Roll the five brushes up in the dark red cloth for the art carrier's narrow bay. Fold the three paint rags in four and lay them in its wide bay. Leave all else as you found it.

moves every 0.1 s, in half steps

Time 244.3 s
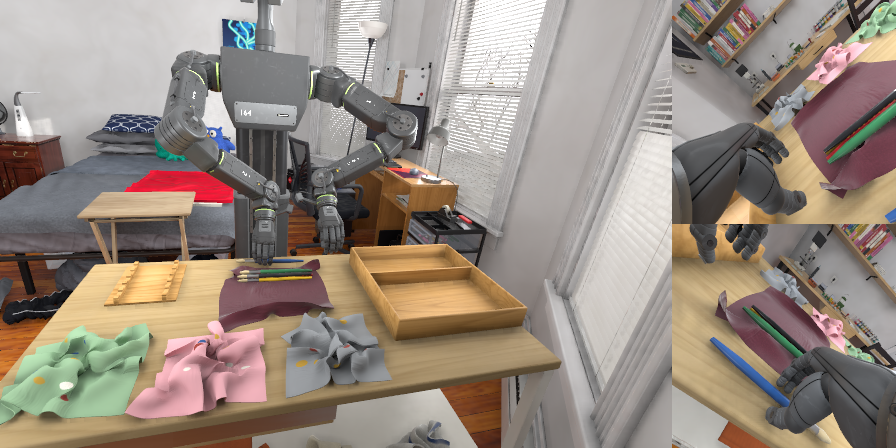C522 R460622471500600500518500402026t513520604i518558605m503558605r489559602l477560592e406532462 L501605465504599484474517595044t513489605i518433605m503432605r489432602l477430591e553525517

Rt500505500i500495500m500495500r500495500l500495500e494506501
R498498502i500494500l500495500
Rt500505500i500494500m500495500r500495500l500495500
Rt500504500i500494500m500495500r500495500l500495500
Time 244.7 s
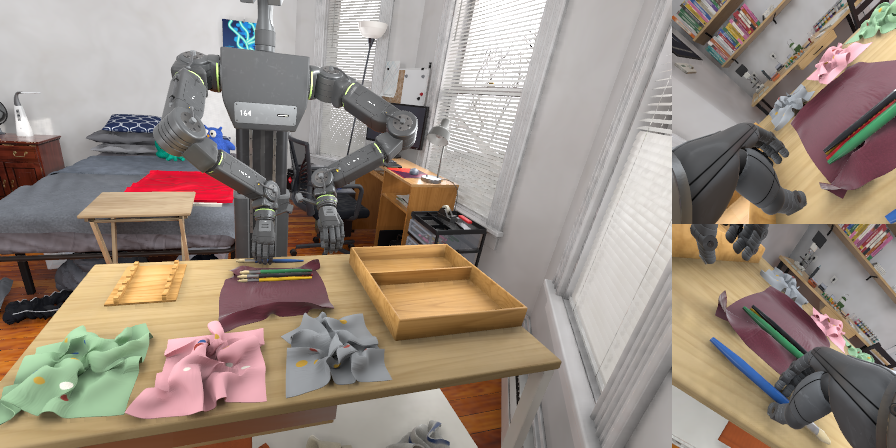C522 R460622471500600500518500402014t513525604i518551606m503552605r489553602l477554592e405532462 L501605465504599484474517595044t513489605i518433605m503432605r489432602l477430591e553525517

Rt500504500i500494500m500495500r500495500l500495500
Rt500504500i500494500m500495500r500495500l500495500
Rt499500500i500499500m500495500r500495500l500495500
Rt500502500i500497499m500499500r500494500l500494500
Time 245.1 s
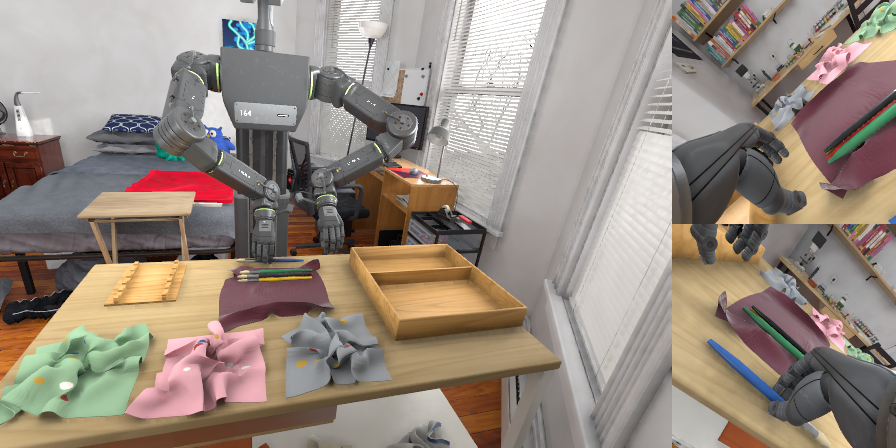C522 R460622471500600499518500402009t513526605i518548606m503548606r489547602l477548592e405532462 L501605465504599483474517595044t513489605i518433605m503432605r489432602l477430591e553525517

Rt500507498i500495498m500500499r500494500l500495500
Rt501512497i499493498m500499499r501496500
Rt501512496i499494498r501498499
Rt501512496m500498499r501497499l500499500
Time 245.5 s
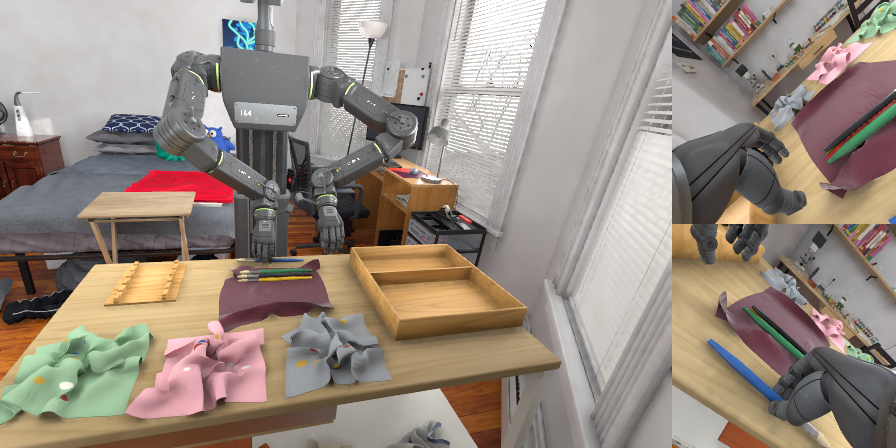C522 R460622471500600500518500402008t513527605i517547606m503548605r489546603l477544592e405532462 L501605465504599484474517595044t513489605i518433605m503432605r489432602l477430591e553525517

Rt501511497l500499500
hold
Rr500496498
hold
hold
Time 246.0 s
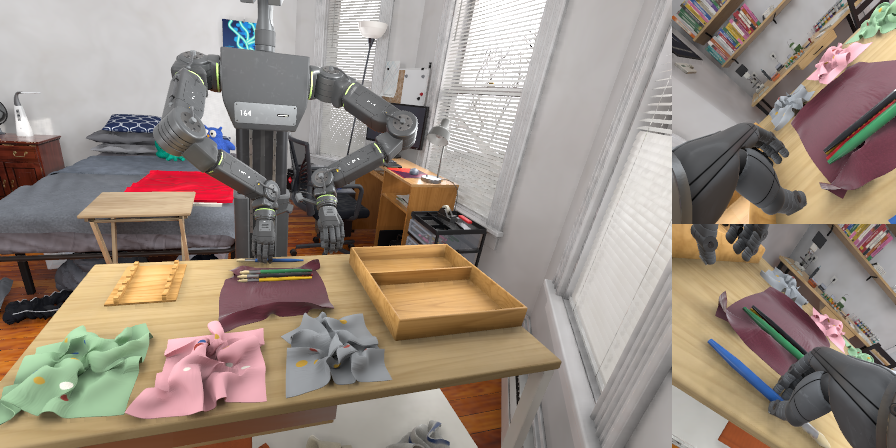C522 R460622471500600500518500402008t513527605i517547606m503547605r489545603l477543592e405532462 L501605465504599484474517595044t513489605i518433605m503432605r489432602l477430591e553525517

hold
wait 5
R498496500e488508502
R498492500498500498500e486508503
R500484500496500499500e502494498
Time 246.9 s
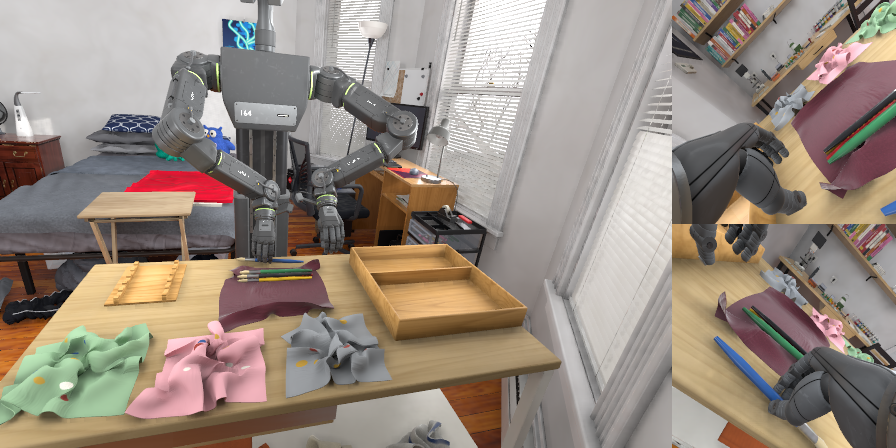C522 R460621471500600499518499402007t513527605i517547606m503547605r489544602l477543592e404533462 L502605465504599484474517595044t513489605i518433605m503432605r489432602l477430591e553525517

R498476500493500497500e523472492
R500472500492500499500e538458487
R499472496494500499500t500503499i500497499l500501500e536456487
R503476485t500503499i500496499m500499500e516468489
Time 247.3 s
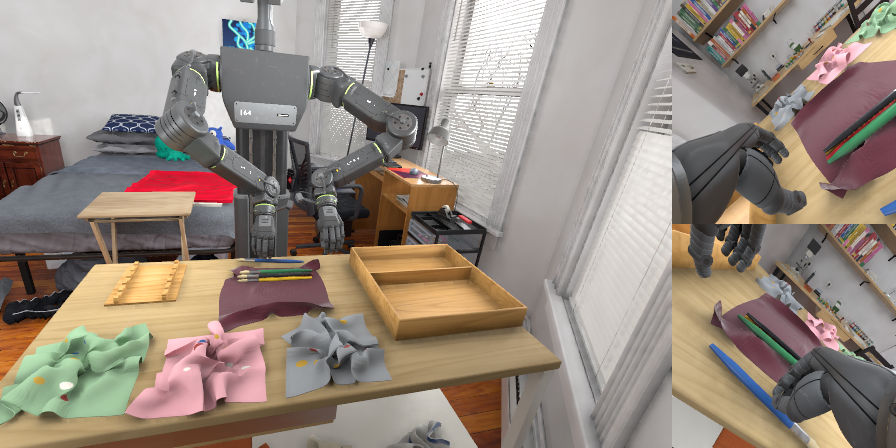C522 R460617470501600495518495402000t513535603i517544605m503546604r489542601l477543592e408528460 L501605465504599484474517595044t513489605i518433605m503432605r489432602l477430591e553525517

R506478477498498500500t499497502i501500501m500500501r500500501e492484491
R506486477t500500501i500498500m500497501e483496495
Rt500502501i500498500m500497501
Ri500499500m501500500
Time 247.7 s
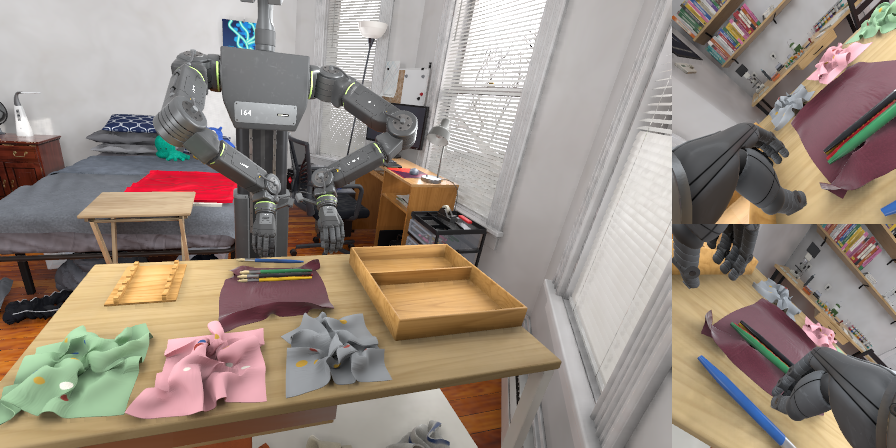C522 R461615467501600495519495402000t513533604i518543605m503544605r489542602l477544592e407526459 L501605465504599484474517595044t513489605i518433605m503432605r489432602l477430591e553525517

Rt500505498i500496499m500500499
Rt501509497i500494498m500498499
Rt501506498i500498499m500497498
Rt500492502i500512503m501492491r501497498l501499499
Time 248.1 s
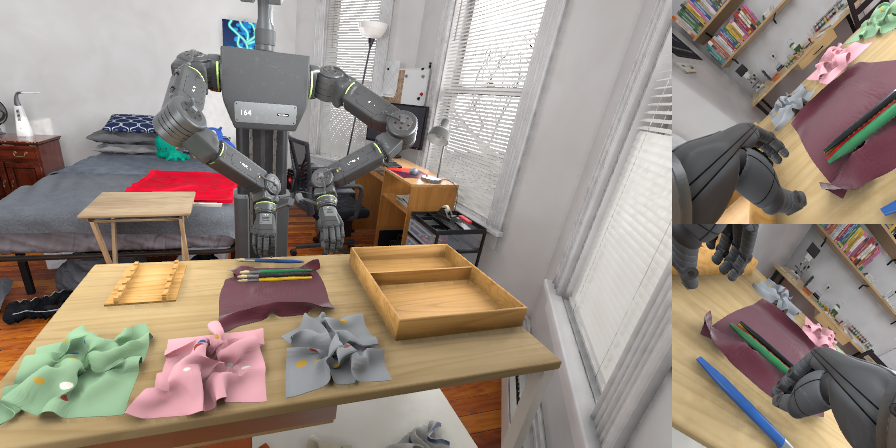C522 R461615467501600495519495402000t512536604i518543606m503543604r489542602l477544592e407526459 L502605465504599484474517595044t513489605i518433605m503432605r489432602l477430591e553525517

Rt500476503i498530502m501489476r503487482l505491492
Rt498464502i496540499m500494465r503487464l508485476
Rt500462497i497533496m500500470r501495462l505490465
Ri496521495m501504482r499505474l500499469
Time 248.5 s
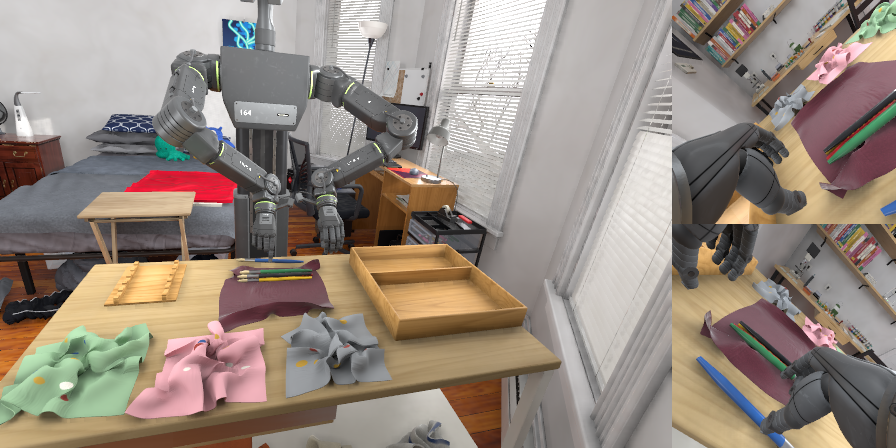C522 R461615467501600495519495402041t512503606i515580607m504534569r493528567l484529569e407526459 L501605465504599484474517595044t513489605i518433605m503432605r489432602l477430591e553525517

Rr499505489
Rm501501498
Rr500501498l500501498
Rt500499500l500500499
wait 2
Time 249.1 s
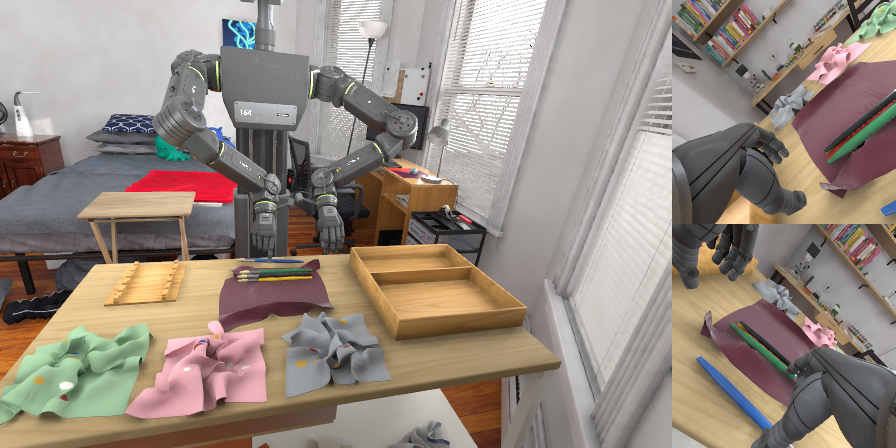C522 R461615467501600495519495402059t513489603i513585605m505536563r492534555l482533550e407526459 L501605465504599484474517595044t513489605i518433605m503432605r489432602l477430591e553525517

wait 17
Rt500507501i500498500
R497500505500502500500t500510499i500493497e490510502
R495500507502504500500t500513494i500490491e493510503
R494502511t500513488i500491489e498506502
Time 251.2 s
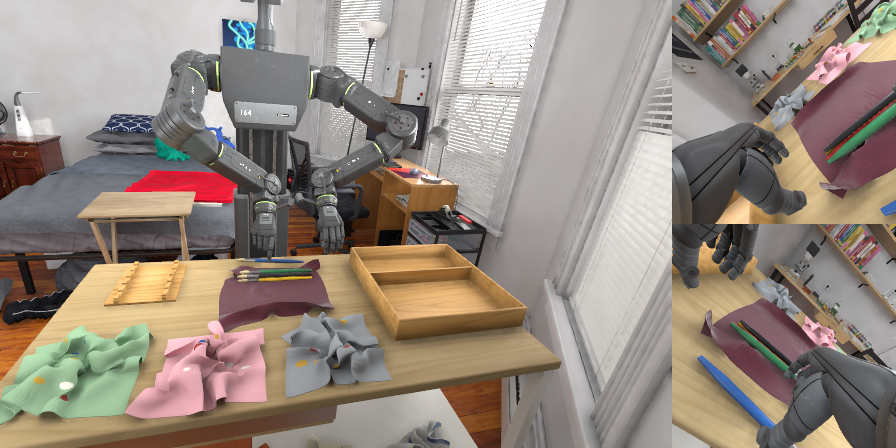C522 R461615467501600495517495402040t513502601i513574600m505536563r492534555l482533550e406527459 L501605465504599484474517595044t513489605i518433605m503432605r489432602l477430591e553525517

R494502511502506500500t500511488i500491488e508498501
R494504513502506500500t501511492i501490493e514496501
R494504513504506501500t501510497i501490497e516494501
R496504513504506501500i501494499e514494501
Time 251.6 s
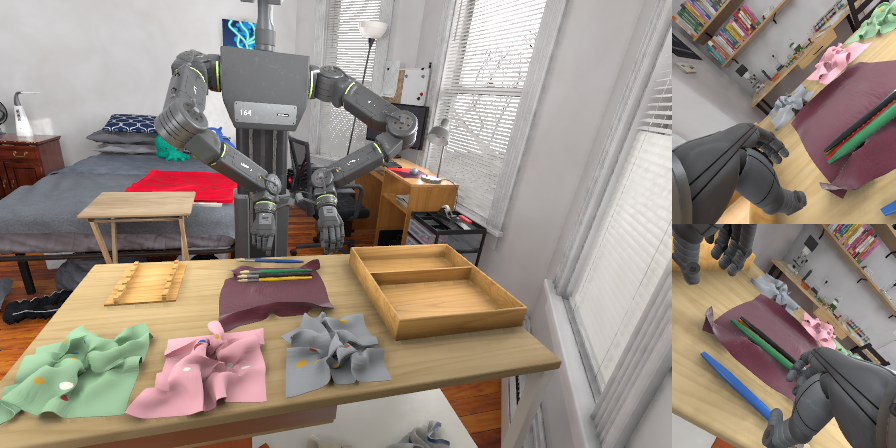C522 R460616469500600497514497401021t514515591i514562592m505536563r492534555l482533550e408527460 L502605465504599484474517595044t513489605i518433605m503432605r489432602l477430591e553525517

R496504511t500503500i500495500e511498502
R496504509502504500500i500496500e504500501
R495504507502504500500
R497504505t500502500i500498500
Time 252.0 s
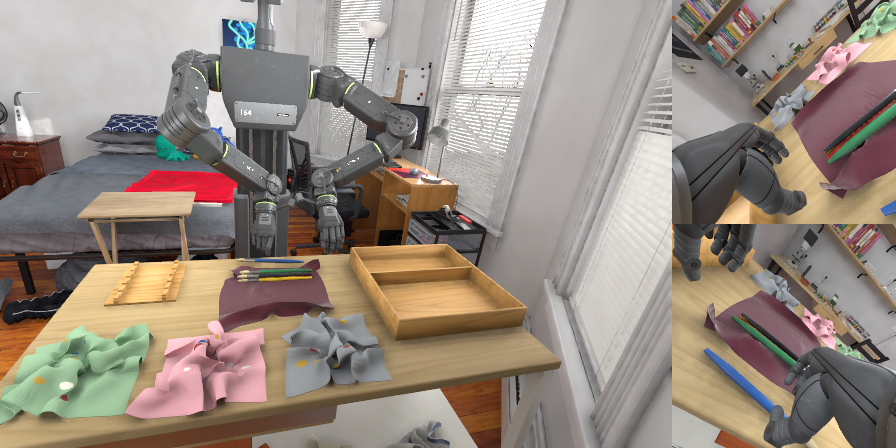C522 R460617471500600498512498401017t514517591i514558592m505536563r492534555l482533550e409526460 L501605465504599484474517595044t513489605i518433605m503432605r489432602l477430591e553525517

R496506503t500504500
R498506502t500502499i500497499m500500499e493510503
R498506500502502500500t500501500i500499500m500501500e491512504
R498506500t500501499i500498499m500500499
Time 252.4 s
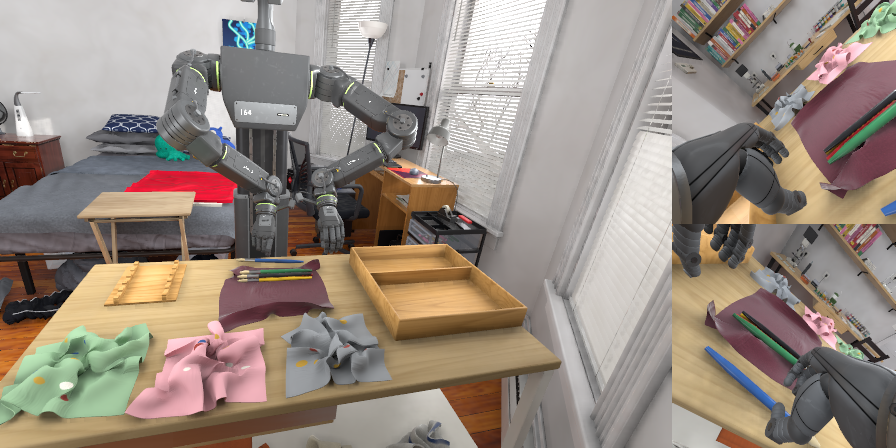C522 R460618471500600499511499401014t514520591i514556591m505537562r492534555l482533550e408528461 L502605465504599483474517595044t513489605i518433605m503432605r489432602l477430591e553525517

R496506501t501501500i500501500m500500501
R496508503e489514504
Re487516505
R498506500
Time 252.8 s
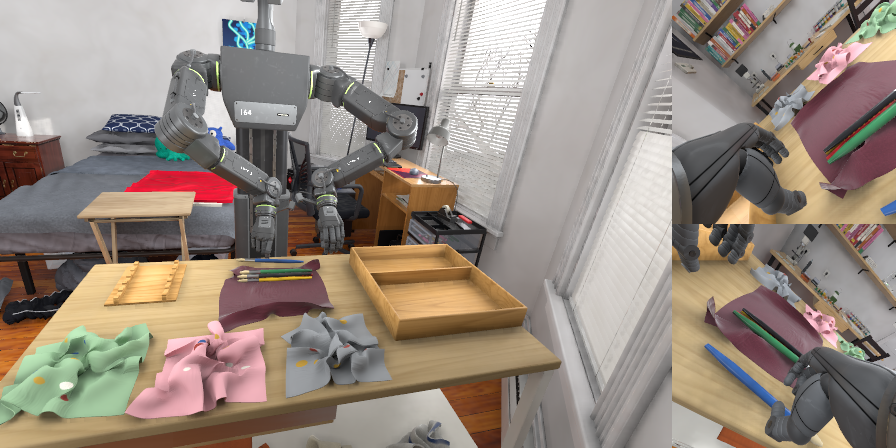C522 R459619471500600499510499401013t515521590i514557591m505537563r492534555l482533550e407530461 L501605465504599484474517595044t513489605i518433605m503432605r489432602l477430591e553525517

hold
hold
R498500502
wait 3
R498502502
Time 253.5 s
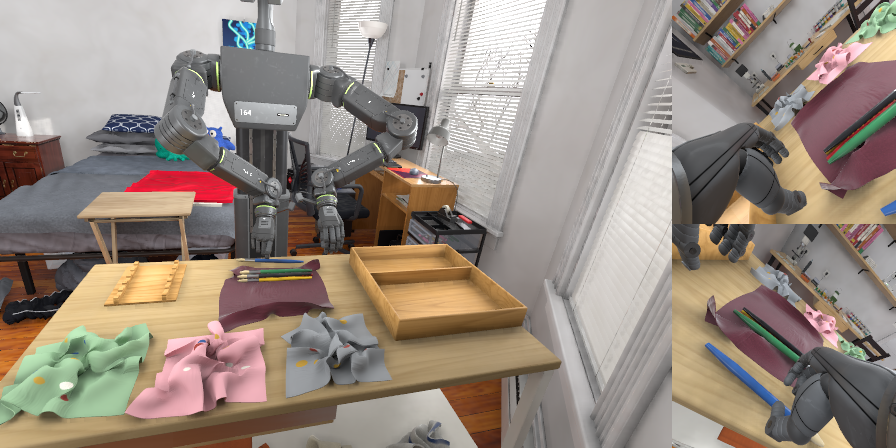C522 R459619471500600499511499401013t515521590i514557591m505537563r492534555l482533550e406531461 L501605465504599484474517595044t513489605i518433605m503432605r489432602l477430591e553525517

R498506502
R498512502
R498516502e491518508
R498520502e486526511
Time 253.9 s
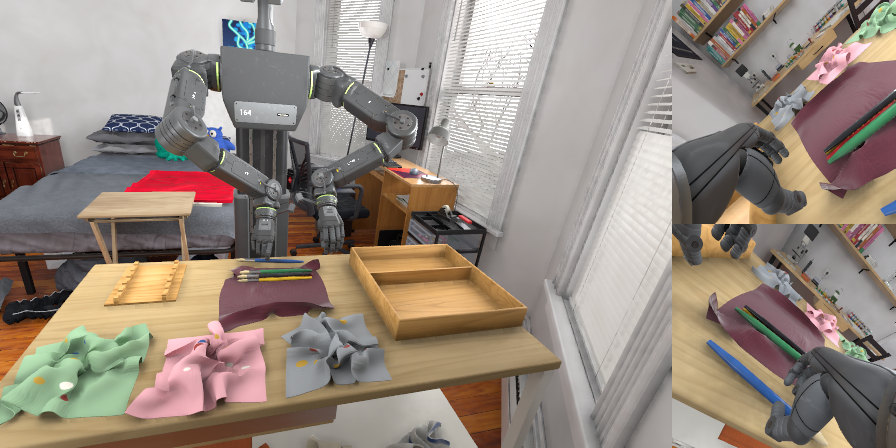C522 R459621471500600499511499401013t515521590i514557591m505537563r492534555l482533550e406532462 L501605465504599484474517595044t513489605i518433605m503432605r489432602l477430591e553525517

R496520503e482528513
R496518503e484526513
R496512503e486522511
hold
